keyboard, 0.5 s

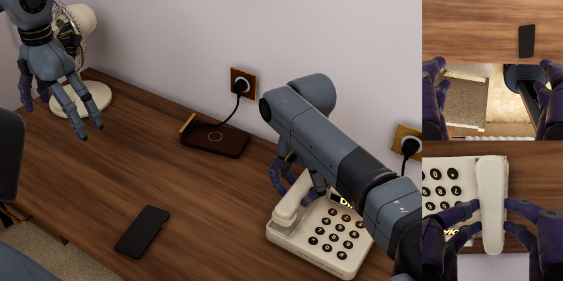R 173 772 725, 0 100 0, -81 -1 59, 34, tips 22 -27 175, 22 26 175, -22 26 175, -22 -27 175. L -343 569 774, 0 100 0, 81 0 -59, 151, tips 22 88 176, 22 -88 176, -22 -88 176, -22 88 176. Camera 874, -3 65 76, 100 4 0

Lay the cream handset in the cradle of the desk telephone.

R> f9 s1 x15
